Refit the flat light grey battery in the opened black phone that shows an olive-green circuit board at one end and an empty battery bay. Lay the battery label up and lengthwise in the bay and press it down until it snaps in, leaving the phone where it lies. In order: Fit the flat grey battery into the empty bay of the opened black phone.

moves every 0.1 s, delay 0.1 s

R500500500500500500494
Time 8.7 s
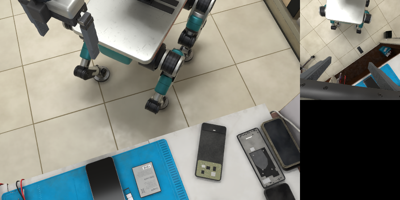C567 R452650351500600500589500454128e474545429

R503501495499499500500
R508504488499496500494
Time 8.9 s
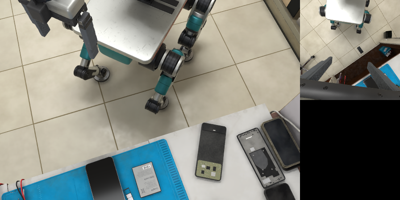C567 R452650351500600500589500454122e474545429

R516508475497493500500
R523512463496489500493
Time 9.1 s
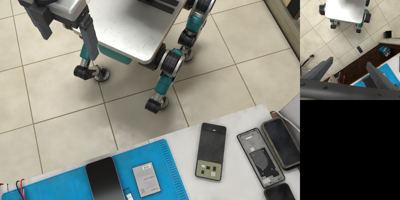C567 R455651348500600499590499457116e475546427

R529516453495486501500
R533518447494484501494
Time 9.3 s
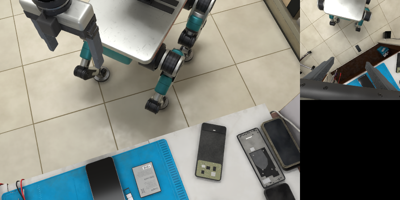C567 R459654340500600496593499464109e475549423

R535520445494484501500
R536521444493483500494
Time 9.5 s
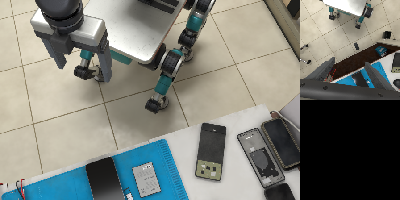C567 R465657331500600493596498474103e476553417

R536522444493483500500
R535523445493483500494
